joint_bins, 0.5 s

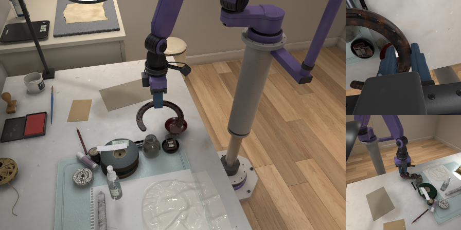R joints 14 -47 42 107 -3 32 41, 445 164 883, 0 -3 -100, -10 -99 3, 24. Camera 567 829 1486, -18 -69 -70, -97 24 1

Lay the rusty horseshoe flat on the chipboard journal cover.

165 143 142 137 132 103 48 0
